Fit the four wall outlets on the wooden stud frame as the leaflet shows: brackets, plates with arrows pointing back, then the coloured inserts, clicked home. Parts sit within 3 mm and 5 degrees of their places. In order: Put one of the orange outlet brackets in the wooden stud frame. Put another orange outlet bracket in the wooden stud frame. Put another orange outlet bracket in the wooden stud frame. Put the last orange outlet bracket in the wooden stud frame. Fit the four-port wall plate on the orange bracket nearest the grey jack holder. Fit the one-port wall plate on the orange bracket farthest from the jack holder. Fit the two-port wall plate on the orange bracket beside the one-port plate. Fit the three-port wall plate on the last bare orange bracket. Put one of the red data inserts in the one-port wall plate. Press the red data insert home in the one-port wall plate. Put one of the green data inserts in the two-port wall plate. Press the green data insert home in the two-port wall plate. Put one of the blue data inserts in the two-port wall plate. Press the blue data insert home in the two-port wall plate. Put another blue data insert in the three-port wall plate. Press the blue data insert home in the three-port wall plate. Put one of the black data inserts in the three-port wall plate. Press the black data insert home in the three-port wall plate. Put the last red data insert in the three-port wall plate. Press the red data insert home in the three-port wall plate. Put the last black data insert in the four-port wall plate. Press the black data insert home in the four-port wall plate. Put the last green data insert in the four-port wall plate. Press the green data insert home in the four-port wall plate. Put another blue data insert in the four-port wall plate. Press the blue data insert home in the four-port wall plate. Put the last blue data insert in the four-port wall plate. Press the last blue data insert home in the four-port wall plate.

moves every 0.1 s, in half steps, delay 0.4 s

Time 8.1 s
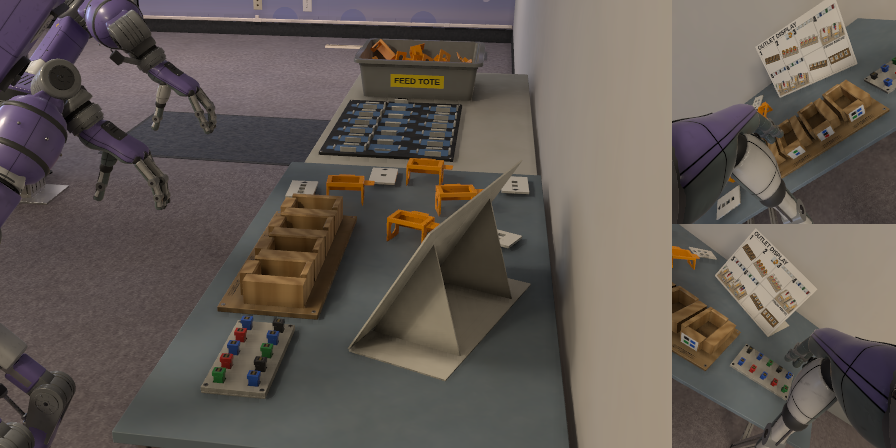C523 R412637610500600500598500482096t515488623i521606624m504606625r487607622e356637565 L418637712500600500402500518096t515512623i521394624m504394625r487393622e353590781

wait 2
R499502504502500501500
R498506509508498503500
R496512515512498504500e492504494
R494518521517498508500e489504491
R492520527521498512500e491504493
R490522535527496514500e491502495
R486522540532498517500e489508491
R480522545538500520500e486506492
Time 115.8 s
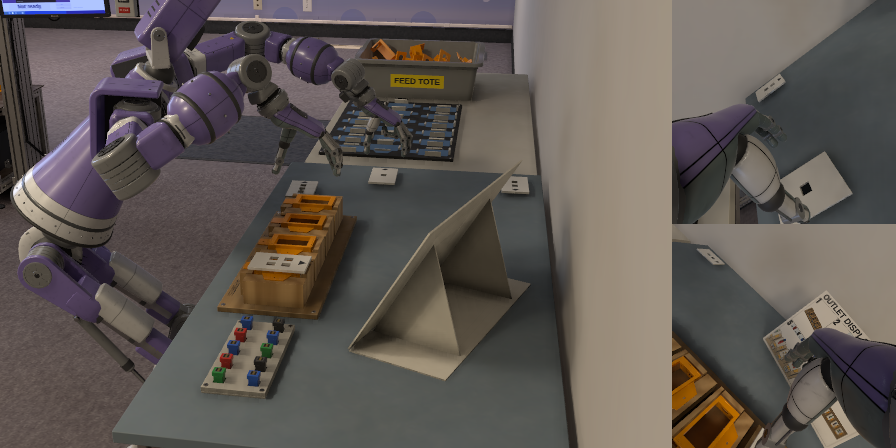C523 R485647674500600500600500507096t515488623i521606624m504606625r487607622e406632632 L533687822500600500401500517084t515503624i524404625m506404625r490460566e443623859

L493560512
L492576514e503528502
L497566508500498500500
L498552503
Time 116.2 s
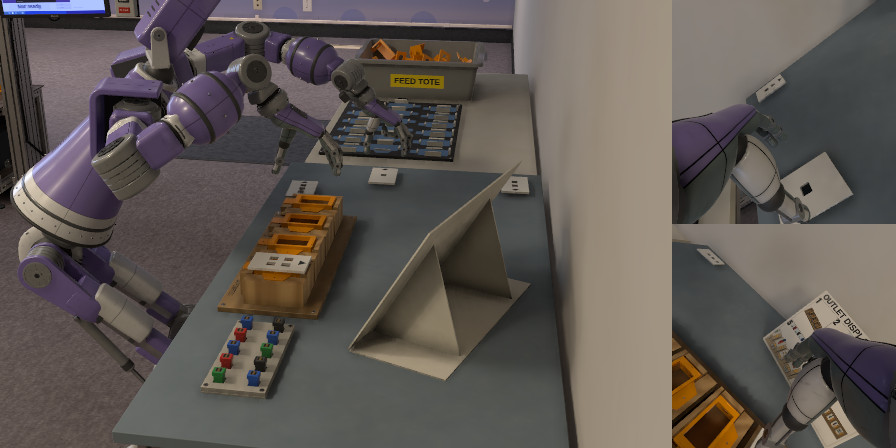C523 R485647674500600500600500507096t515488623i521606624m504606625r487607622e406632632 L533687822500600500401500517084t515503624i524404625m506404625r490460566e443623859

L499536502
L500518500
hold
hold
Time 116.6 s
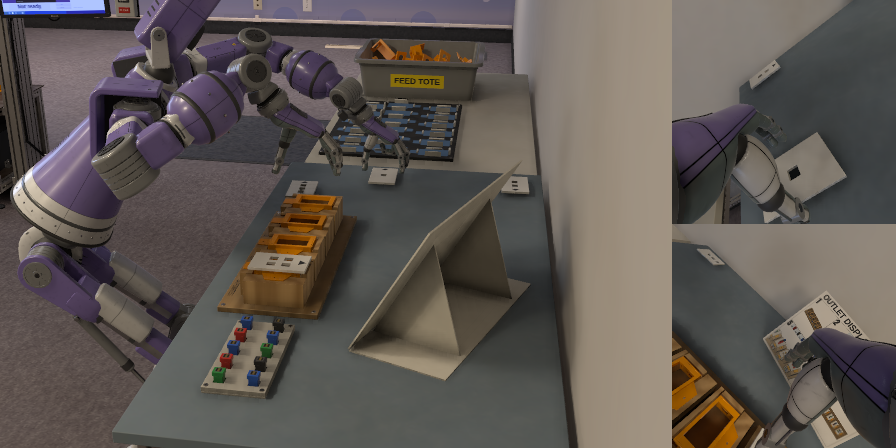C523 R485647674500600500600500507096t515488623i521606624m504606625r487607622e406632632 L532701824500600500401500515084t515503624i524404625m506404625r490460566e444628859

L500500500t500497500i500503500m500503500
Lt500494500i500505500m500505500
Li500505500m500505500
Lt500495500i500505500m500505500
Lt500495500i500505500m500505500
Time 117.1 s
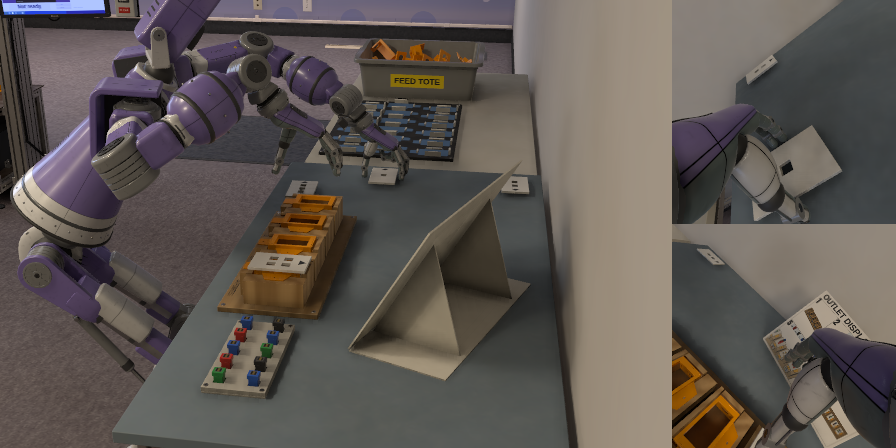C523 R484647674500600500600500507096t515488623i521606624m504606625r487607622e406632632 L532705824500600500401500515084t515503624i524404625m506404625r490460566e445630859

Lt500495500i500505500m500505500
Lt500495500i500505500m500505500
Lt500497500i500501500m500501500
Lt500492500i500502500m500502500r500500498
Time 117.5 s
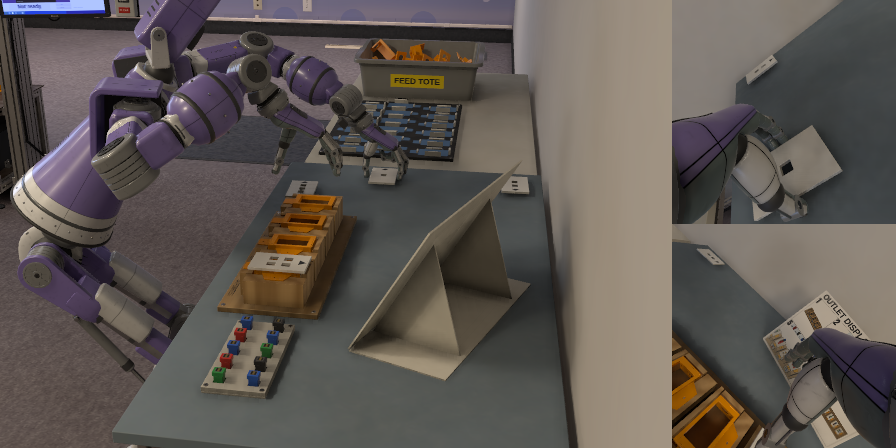C523 R484647674500600500600500507096t515488623i521606624m504606625r487607622e406632632 L532705824500600500401500515072t515497624i524410625m506409625r490460566e445630859

Lt500490500i500503500m500503499r500500497
Li500504500
Lt500490500i500506500m500506499r500500497
Lr500500497
Lm500505500
L500498500t501490500r500500497
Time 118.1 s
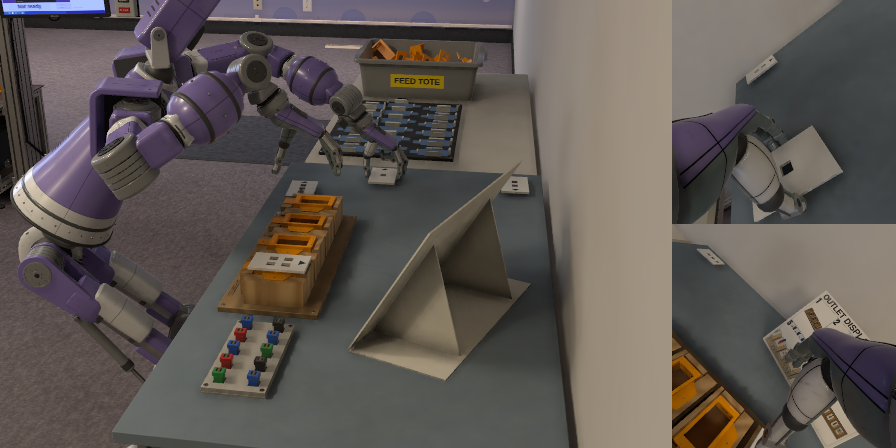C523 R484647674500600500600500507096t515488623i521606624m504606625r487607622e406632632 L532705824500600500401500515066t515494624i524412625m506412625r490460564e445630859

L500488500
L500474500i499505500r500499497
L500456500
L500446500
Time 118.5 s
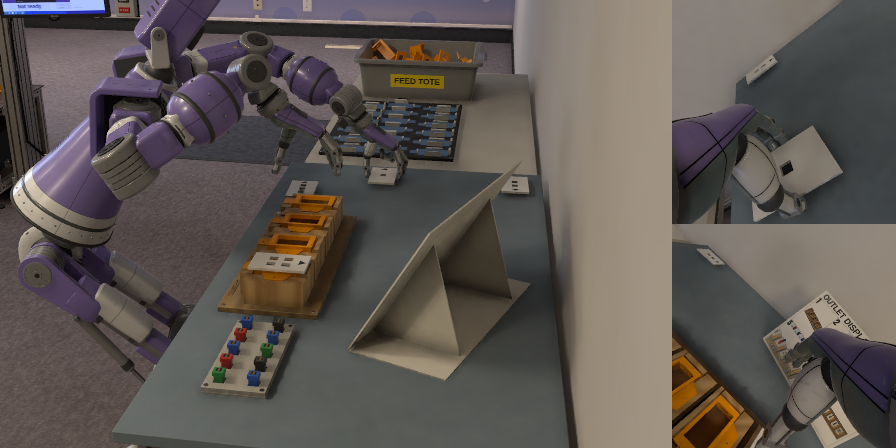C523 R484647674500600500600500507096t515488623i521606624m504606625r487607622e406632632 L532705824500600500401500515066t515494624i524413625m506413625r490460561e445630859

L500458500r500499499
hold
hold
Lr500499499
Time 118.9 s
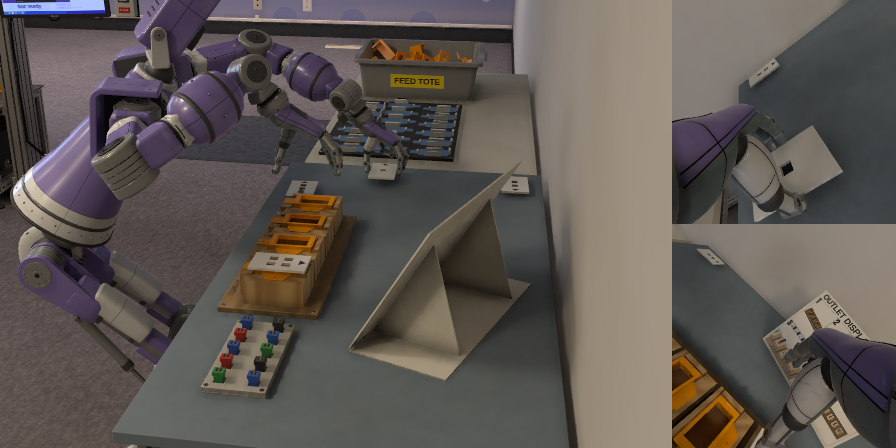C523 R485647674500600500600500507096t515488623i521606624m504606625r487607622e406632632 L532700824500600500401500515066t515494624i523413625m506413625r490459557e444629860

hold
hold
L500468497500502500500e496480499
L495438491500506500500e494468501
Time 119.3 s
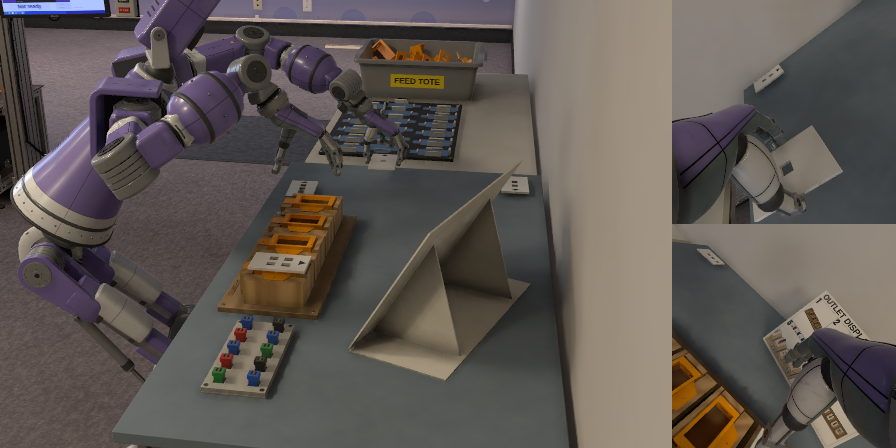C523 R485647674500600500600500507096t515488623i521606624m504606625r487607622e406632632 L532695824500600500401500515066t515494624i523413625m506413625r490458556e443627860

L481432462500520500500e489470504
L465454434500536500500e492482504
L452476412500548500500e496492502
L448486404500554500500e501498498
L447492400499556502500e508504493
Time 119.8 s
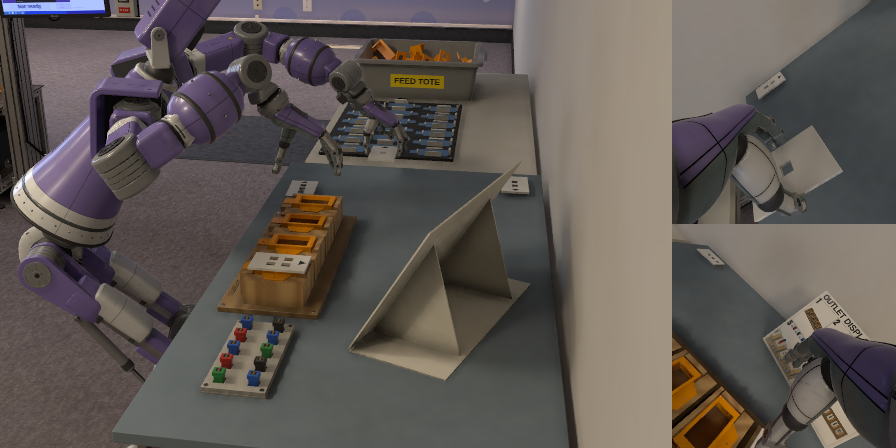C523 R485647674500600500600500507096t515488623i521606624m504606625r487607622e406632632 L531687822500600500402500518066t515494624i523413625m506413625r490457556e442623860

L447492400499556502500e515506487
L447494400499556502500e518508484
L448492398500554500500e523506477
L447494400499554502500e528508471
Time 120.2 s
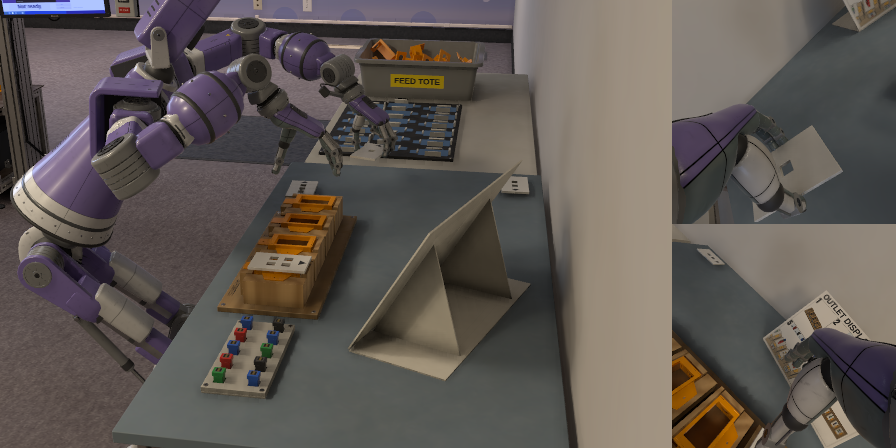C523 R484647674500600500600500507096t515488623i521606624m504606625r487607622e406632632 L522682805501600501413500549066t515494624i523413625m506413625r490457556e441621861

L447492400499556502500e533508465
Re500500500 L448494401499556502500e535508459
L448492401498554499500e538510451
L447496400500554500500e539512444
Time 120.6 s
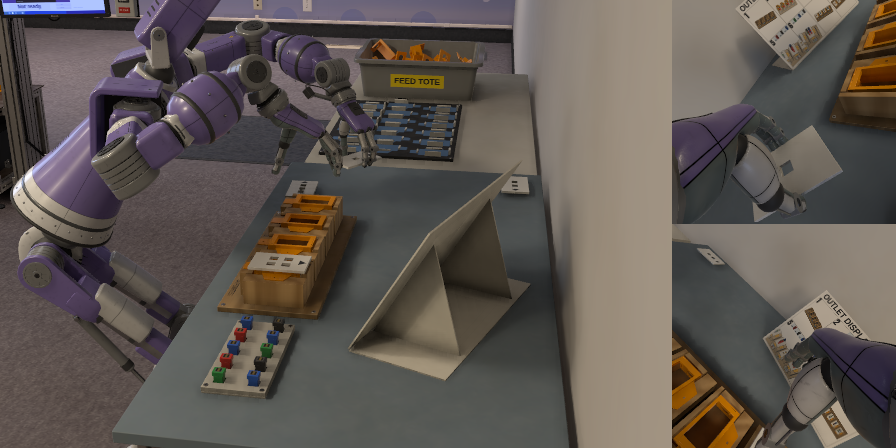C523 R484647674500600500600500507096t515488623i521606624m504606625r487607622e406632632 L511680784501600501438500579066t515494624i523413625m506413625r490457556e445622857

L448490398500556500500e541510435
L447494400499556502500e540512430
L450496408499550502500
L463516428499540502500
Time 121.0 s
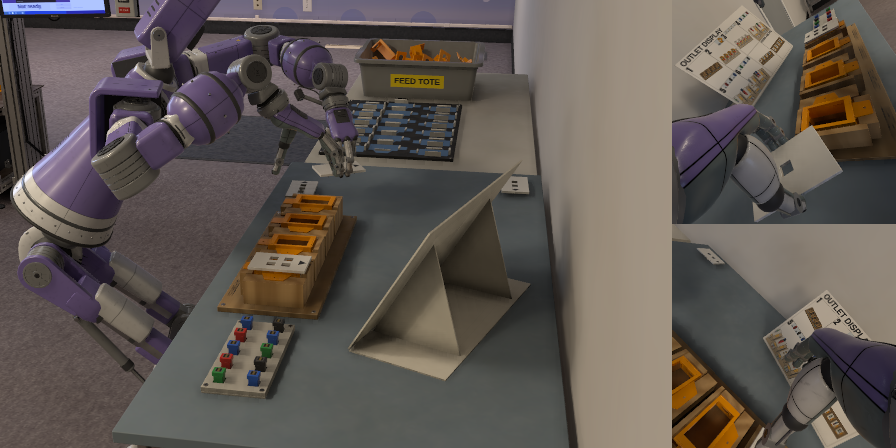C523 R484647674500600500600500507096t515488623i521606624m504606625r487607622e406632632 L500679764501600500473500596066t515494624i523413625m506413625r490457556e451623849

L476534453500526500500
L489530479500512500500
L496512492
hold
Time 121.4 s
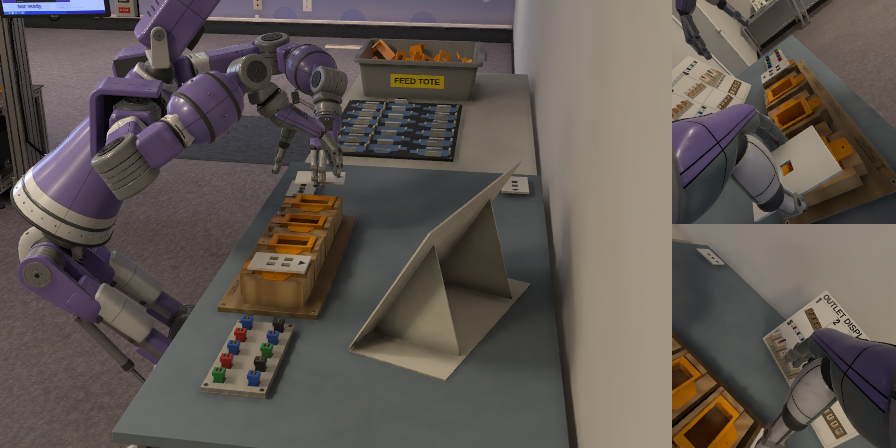C523 R484647673500600500600500507096t515488623i521606624m504606625r487607622e406632632 L489678745500600500510500599066t515494624i523413625m506413625r490457556e459625835

hold
L499504507
L499508512497498500500
L498512509
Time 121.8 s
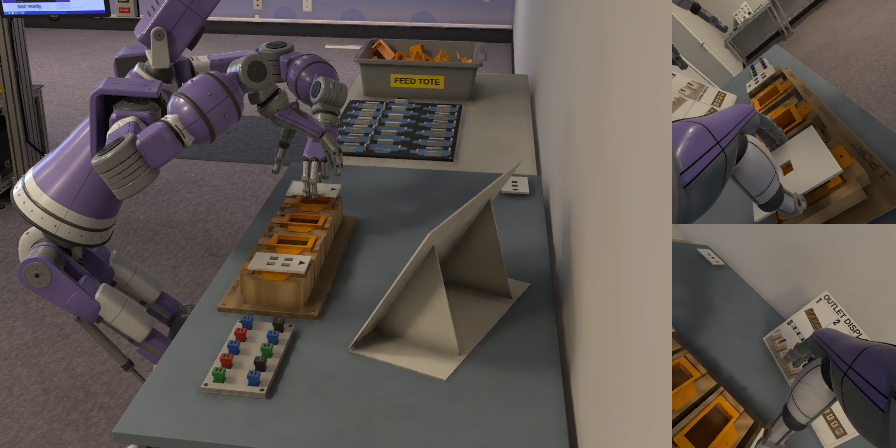C523 R485647674500600500600500507096t515488623i521606624m504606625r487607622e406632632 L487682740500600500518500598066t515494624i523413625m506413625r490457556e462629829

L499512504
L500516500
L500518500
L500518500
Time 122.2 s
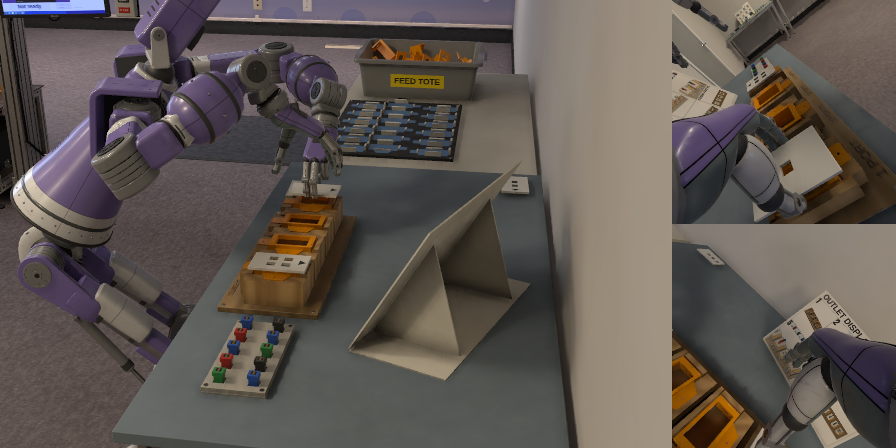C523 R484647674500600500600500507096t515488623i521606624m504606625r487607622e406632632 L487684741500600499517501598066t515494624i523413625m506413625r490457556e462630831

L502514501
L500510500
L500504500
Le499490502
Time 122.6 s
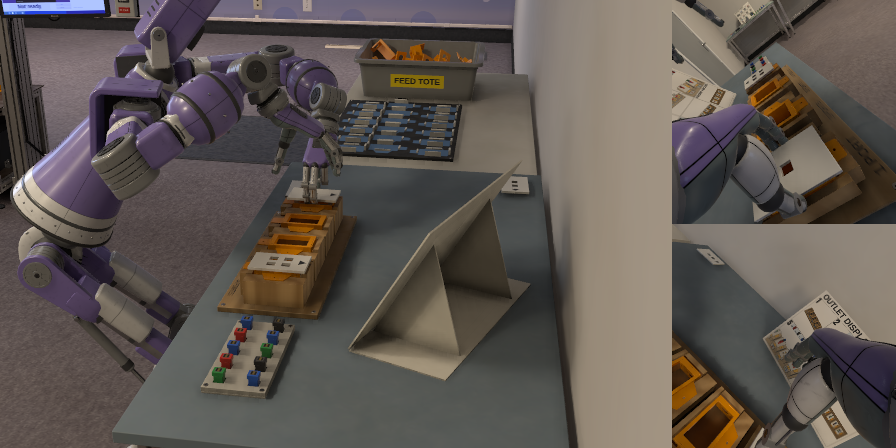C523 R484647673500600500600500507096t515488623i521606624m504606625r487607622e406632632 L487687742500600499518501598066t515494624i523413625m506413625r490457556e462632831

hold
hold
Lt500493500i500504500m500504500
Lt500498500i500501500m500501500
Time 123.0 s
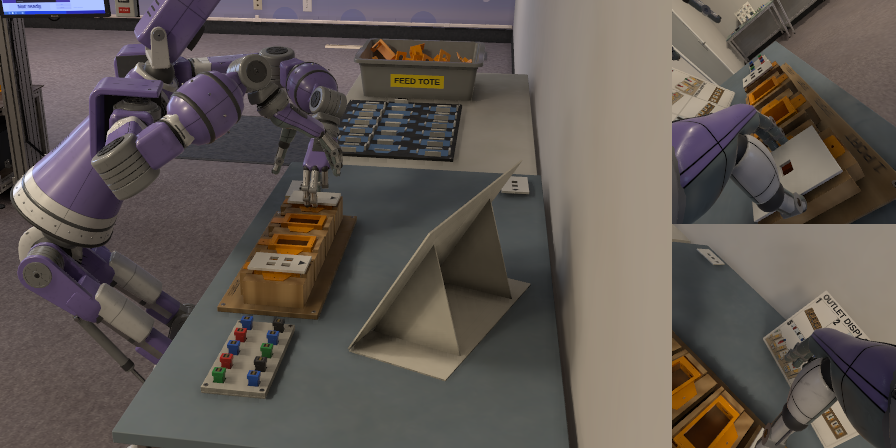C523 R484647674500600500600500507096t515488623i521606624m504606625r487607622e406632632 L487688742500600499517501598066t515494624i523413625m506413625r490457556e462633831

Lt500501500i500499500m500499500
Lt500501500i500499500m500499500
Lt500502500i500498500m500498500
Lt500502500i500497500m500497500
Lt500505500i500494500m500494500r500501502
Li500496500m500496500r500501505
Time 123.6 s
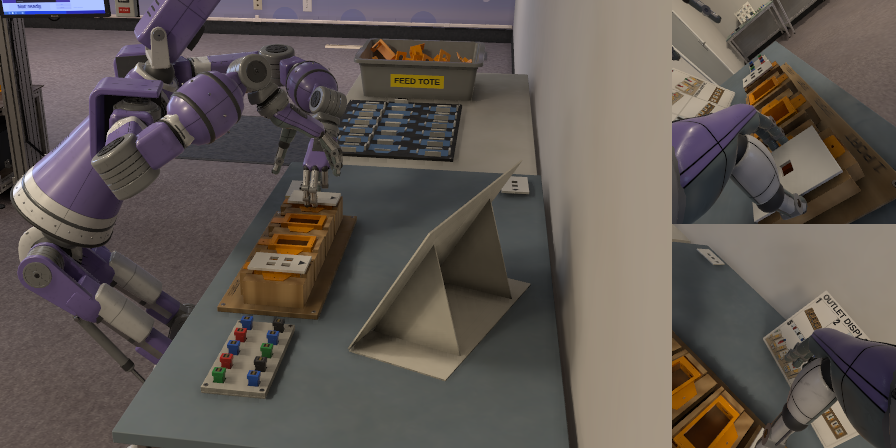C523 R484647674500600500600500507096t515488623i521606624m504606625r487607622e406632632 L487688742500600499517501598068t515495624i524412625m506412625r490457556e462632831

Lr500501505
Lt500501500r500501506
L500498500r500501505
L500492500503500500500r500501504
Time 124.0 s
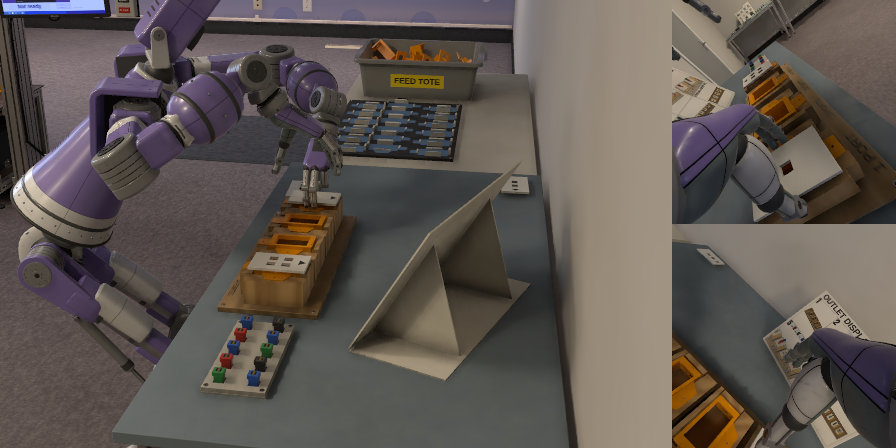C523 R484647674500600500600500507096t515488623i521606624m504606625r487607622e406632632 L487688742500600499517501598077t515499624i524407625m506407625r490458557e462632831

L500484500t500499500i500501500r500501503
L500482500t500494501i500503501m500503500r500500501
L500484500t500498500i500502500m500502500r500500501
L500490500t500495500i500502500m500502500r500500499
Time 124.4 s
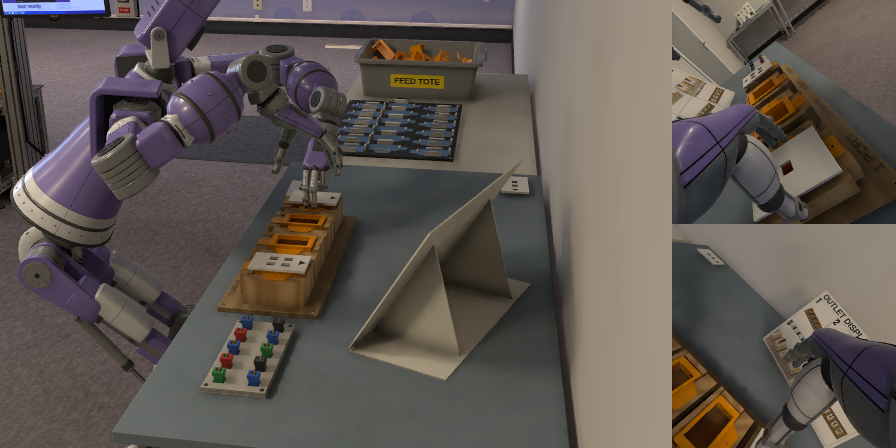C523 R485647674500600500600500507096t515488623i521606624m504606625r487607622e406632632 L487688742500600499517501598079t515501624i524406625m506406625r490459564e462632831

Lt500501500i500500499r500500501
Li500499500r500500501
Lt500498500i500503500m500503500r500500501
Lt500491500i500509500m500508500
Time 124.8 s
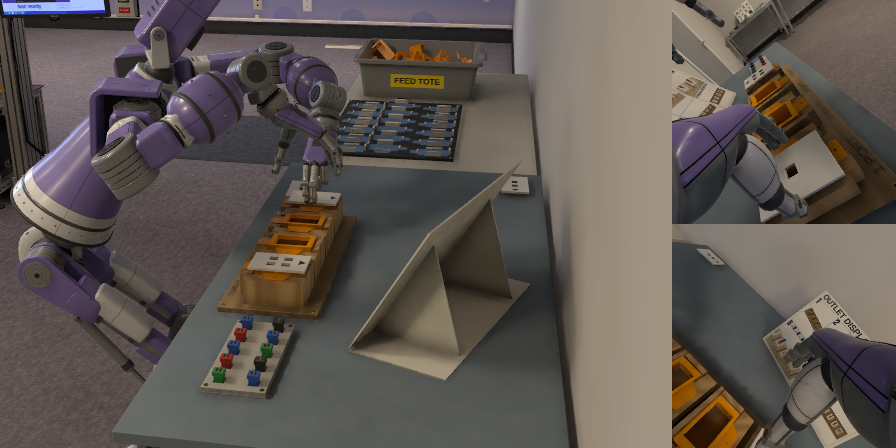C523 R484647674500600500600500507096t515488623i521606624m504606625r487607622e406632632 L487685742500600500517500598074t515497625i524409626m506408625r490460566e462630831

Lt500489500i500512500m500512500
Lt500499500i500501500m500503500r500500499
Lt500496500i500502500m500502500r500500498
Lt500500499i500503500m500502500r500500499
Lt500497500m500505500
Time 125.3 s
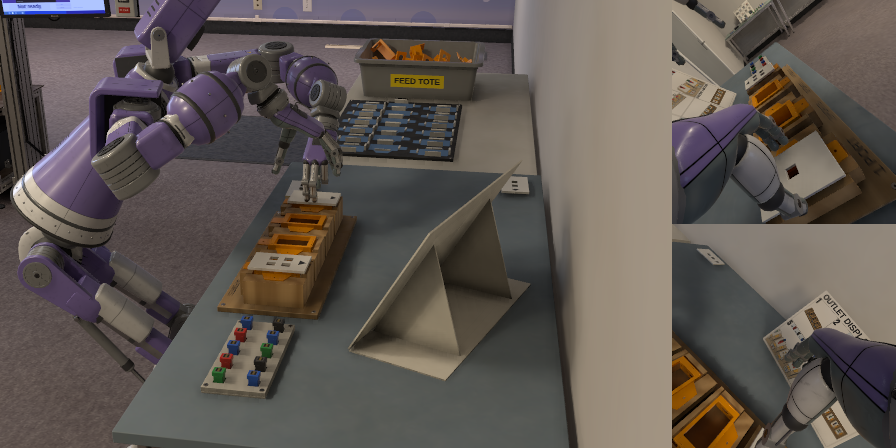C523 R484647674500600500600500507096t515488623i521606624m504606625r487607622e406632632 L487685742500600500517500598067t515494625i524413625m506412625r490460567e462630831

Lt499500500i500501500m500501500r500500501
Lt500494500i500502500m500502500r500500499
Lt500498500i500501500r500500501
Lt500498500i500502500m500502500
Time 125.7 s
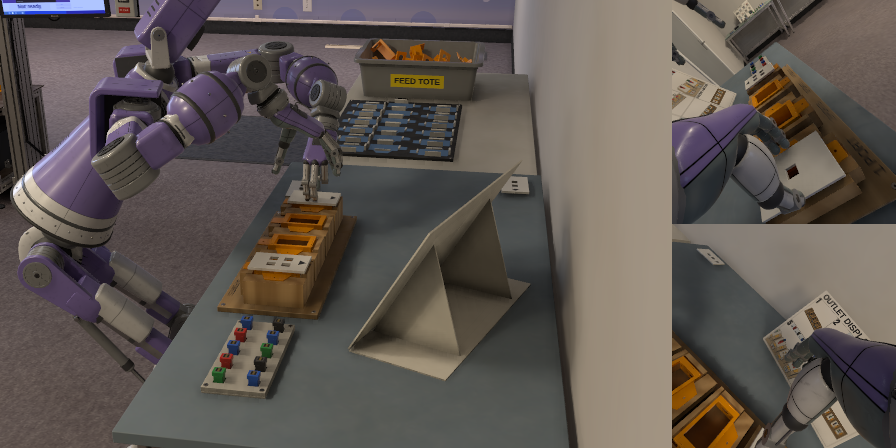C523 R484647674500600500600500507096t515488623i521606624m504606625r487607622e406632632 L487685742500600500517500598055t515488625i524418625m506418625r490460565e462630831

Lr500500501
hold
L500506500
L500512500
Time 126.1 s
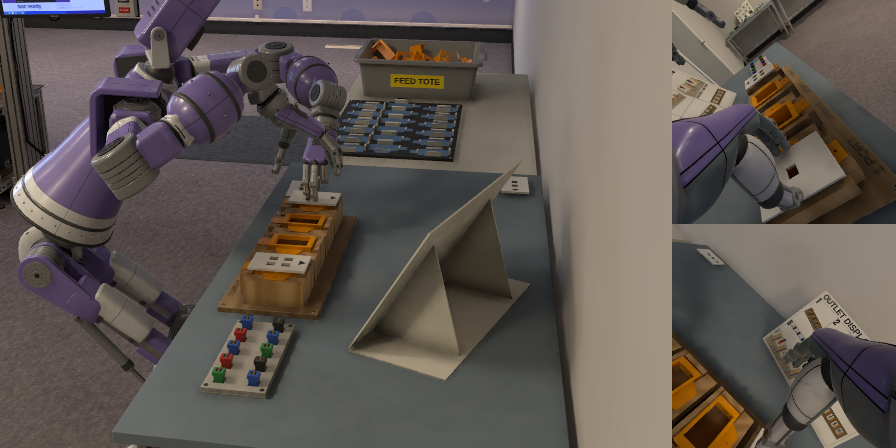C523 R484647674500600500600500507096t515488623i521606624m504606625r487607622e406632632 L487685742500600500517500598048t515485624i524421625m506421625r490460566e462630831

L500516500
L500516500i500499500m500499500
L502516501
L502516501502500501500t500499500
hold
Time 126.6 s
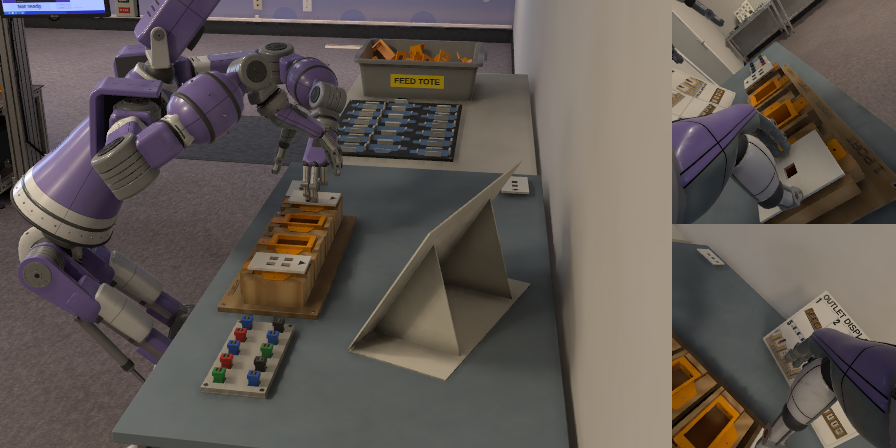C523 R484647674500600500600500507096t515488623i521606624m504606625r487607622e406632632 L487686742500600500517500598048t515485624i524422625m506422625r490460566e462631831

Lt500499500
L502512501m501498501
L502492501t500498500i500498501
L502468501
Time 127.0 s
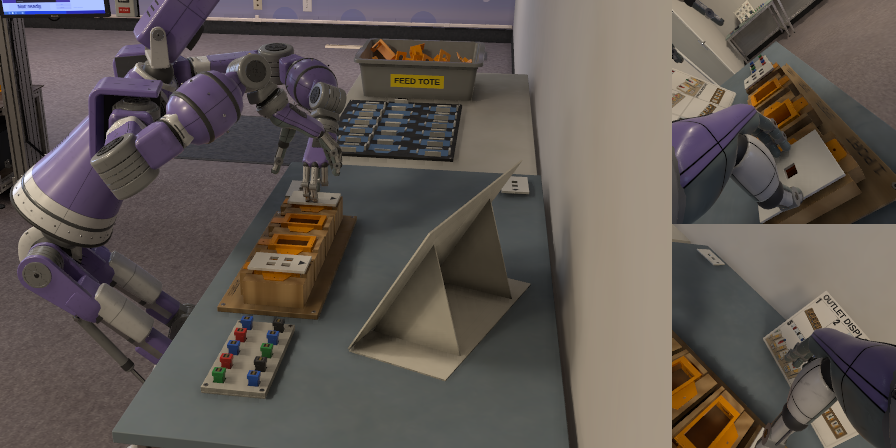C523 R484647674500600500600500507096t515488623i521606624m504606625r487607622e406632632 L487686742500600500517500599048t515486624i524423625m506422625r490460566e462631831

L500448500t500499500m500499500
L497444500i500501500m499501500e496468502
L497462500t500501500e497476500
L500486500i500501499e500488497
hold
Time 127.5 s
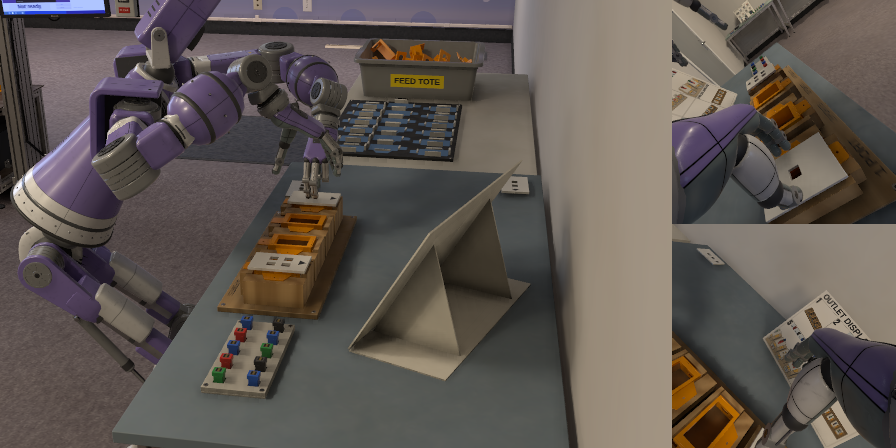C523 R485647673500600500600500507096t515488623i521606624m504606625r487607622e406632632 L487682742500600500517500598048t515484624i524421626m507421626r490460566e462630831

hold
B501500499
B507501496
B518502490
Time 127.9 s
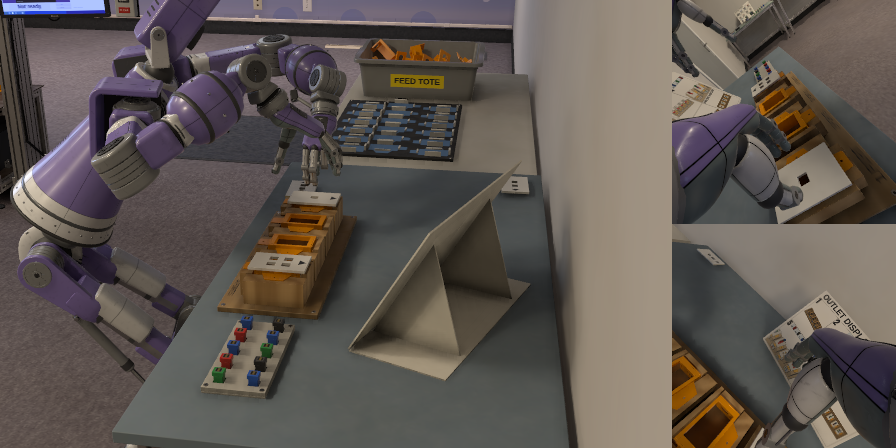C523 R485647674500600500600500507096t515488623i521606624m504606625r487607622e406631632 L487676742500600500517500598048t515485624i524422625m506422626r490460566e461626831

B531504483
B543505476
B553506470
B561507466
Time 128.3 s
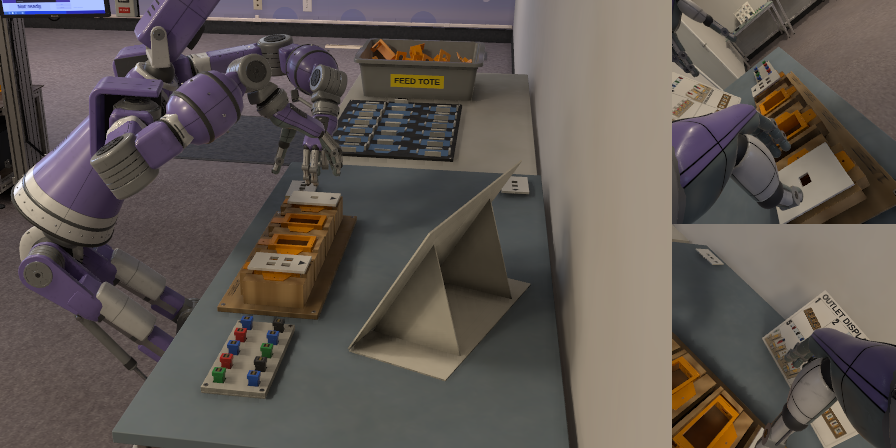C523 R485647673500600500600500506096t515488623i521606624m504606625r487607622e406631632 L488676741500600500518500598048t515485624i524422625m506422626r490460566e462626831

B565507464
B567507463
B566507463
B562507466
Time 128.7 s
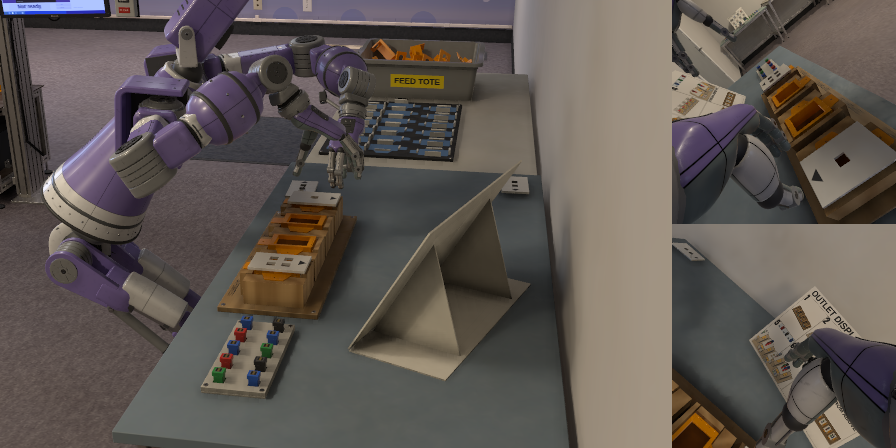C523 R497647668500600500600500499096t515488623i521606624m504606625r487607622e414631633 L505676736500600500525500597048t515485624i524422625m506422626r490460566e483626827

B556506469
B547505473
B536504479
B522503487
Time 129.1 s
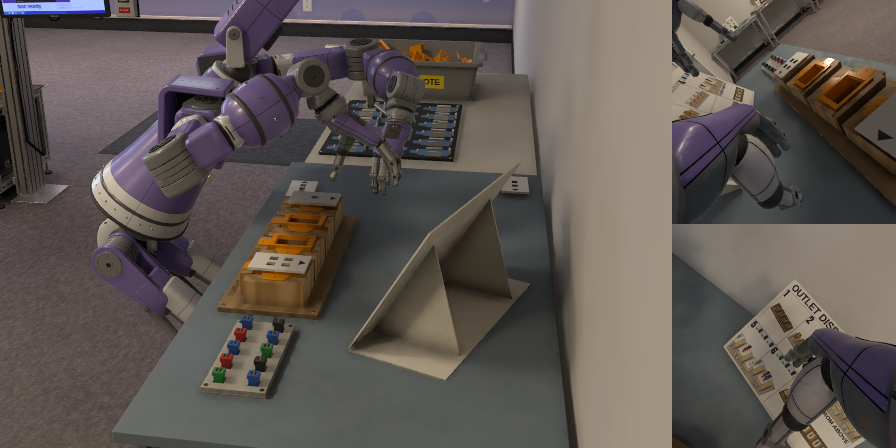C523 R515647660500600500599500488096t515488623i521606624m504606625r487607622e427631633 L530676726500600500535500594048t515485624i524422625m506422626r490460566e516626820

B509502495
hold
hold
hold
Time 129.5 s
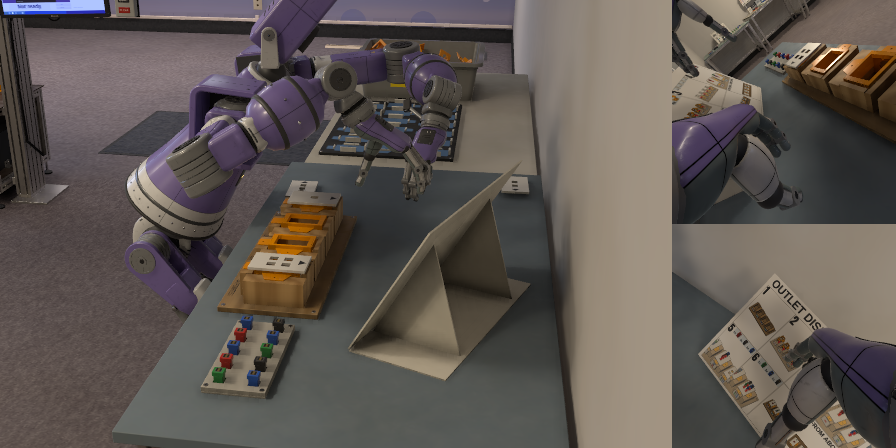C523 R526648653500600500598500481096t515488623i521606624m504606625r487607622e438631632 L545676718500600500542500591048t515485624i524422625m506422626r490460566e541626811

hold
hold
hold
hold
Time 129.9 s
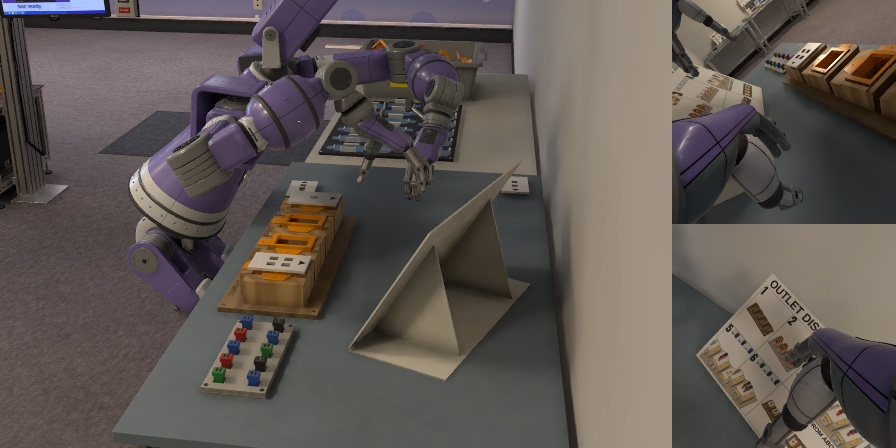C523 R526647653500600500598500481096t515488623i521606624m504606625r487607622e439631632 L545676718500600500542500591048t515485624i524422625m506422626r490460566e544626811

L532504540500476500500t500505500i500494500m500494499
L567506580500452500500t500511500i500489500m500489499
L585506605500438500500t500516500i500485500m500484500e477488607
L584506604500438500500t500513500i500488500m500487500e470482596
L584506604500436500500t500508500e468484587
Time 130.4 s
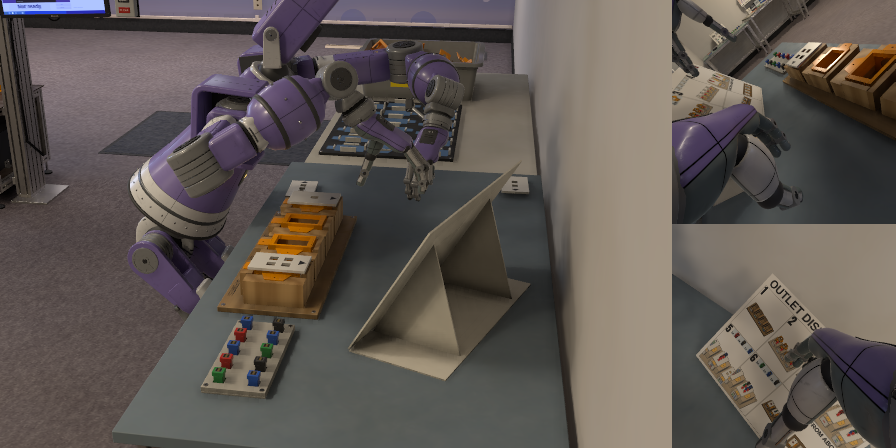C523 R526647653500600500598500481096t515488623i521606624m504606625r487607622e439631632 L546676718500600500542500591048t515485624i524422625m506422626r490460566e544626811

L583508601500438500500i500497500e468488574
L583508601500440500500e467488565
L584508604501438498500e468492557
L582506603501438498500e471494546
